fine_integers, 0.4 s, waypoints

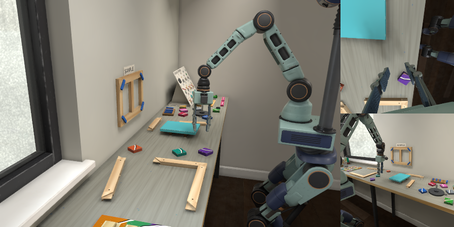R 467 124 899, -2 11 -99, -92 -39 -3, 51. Base. Camera 136 1429 1362, 34 -90 -28, -93 -36 1
46659,12395,89936,-25545,16797,1195,5126,0,0,0

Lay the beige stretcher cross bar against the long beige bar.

49401,3294,89876,-20955,22759,981,5130,0,0,0
